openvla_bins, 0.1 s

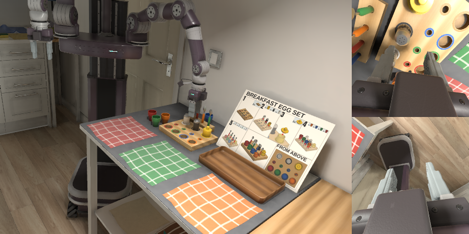R -607 -278 1300, -11 90 42, -99 -7 -10, 55. L 91 -22 1399, -10 90 42, -51 31 -80, 54. Base. Camera 1474, 11 -90 -42

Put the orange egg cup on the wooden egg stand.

128 128 128 128 128 128 150 116 123 135 129 115 122 153 128 128 128
